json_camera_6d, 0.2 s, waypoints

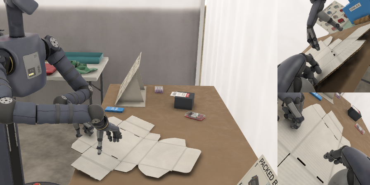R -141 227 1355, 0 94 35, 38 -32 87, 96, tips 15 -12 123, 21 104 125, 4 106 125, -13 107 122, -28 104 102. L -249 215 1498, 34 94 8, -77 22 60, 29, tips 16 -17 107, 16 -78 107, 6 -44 74, -10 -40 66, -21 -39 60. Base. Camera 1516, 1 -94 -33
{"right": {"position": [-0.141, 0.227, 1.355], "rotation": [-0.927, -0.131, 0.352, 0.375, -0.323, 0.869], "gripper": 0.096, "thumb": [0.015, -0.012, 0.123], "index": [0.021, 0.104, 0.125], "middle": [0.004, 0.106, 0.125], "ring": [-0.013, 0.107, 0.122], "little": [-0.028, 0.104, 0.102]}, "left": {"position": [-0.249, 0.215, 1.498], "rotation": [-0.548, 0.266, -0.793, -0.765, 0.223, 0.604], "gripper": 0.029, "thumb": [0.016, -0.017, 0.107], "index": [0.016, -0.078, 0.107], "middle": [0.006, -0.044, 0.074], "ring": [-0.010, -0.040, 0.066], "little": [-0.021, -0.039, 0.060]}, "base": [0.000, 0.000, 0.000]}

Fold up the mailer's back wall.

{"right": {"position": [-0.158, 0.230, 1.346], "rotation": [-0.933, -0.134, 0.334, 0.359, -0.327, 0.874], "gripper": 0.096, "thumb": [0.015, -0.012, 0.123], "index": [0.022, 0.106, 0.124], "middle": [0.004, 0.107, 0.125], "ring": [-0.013, 0.107, 0.122], "little": [-0.028, 0.104, 0.102]}, "left": {"position": [-0.248, 0.224, 1.500], "rotation": [-0.548, 0.266, -0.793, -0.760, 0.237, 0.605], "gripper": 0.028, "thumb": [0.015, -0.017, 0.106], "index": [0.016, -0.078, 0.107], "middle": [0.006, -0.044, 0.075], "ring": [-0.010, -0.040, 0.067], "little": [-0.021, -0.040, 0.059]}, "base": [0.000, 0.000, 0.000]}
